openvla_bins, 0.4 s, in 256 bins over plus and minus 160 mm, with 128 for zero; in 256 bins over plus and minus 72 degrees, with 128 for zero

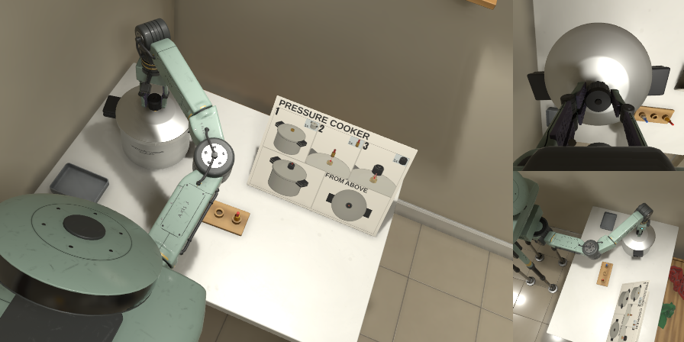R -290 -203 1572, -13 55 83, 97 23 0, 40. Base. Camera 2185, 13 -55 -83

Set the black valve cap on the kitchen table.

128 127 128 129 125 124 66 128 128 128
